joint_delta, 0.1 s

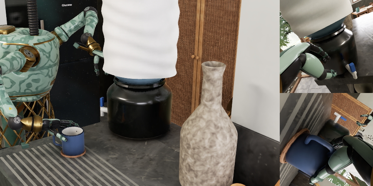R joints 49 103 80 84 -144 59 -36, 345 -438 74, 94 -16 -31, 18 98 4, 77, tips 12 -9 104, 18 80 105, 4 81 106. L joints 129 28 61 130 44 39 -58, 372 -43 192, 8 -48 -87, -91 31 -26, 29, tips 13 -18 105, 17 -60 106, 4 -61 105. Torso joints 708. Camera 784 -1769 735, -13 93 -34, 99 14 1

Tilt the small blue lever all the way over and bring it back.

R500500500500501501500504t500496498i500503500m500503500 L500500500500500500500501t500500500i500500500m500500500
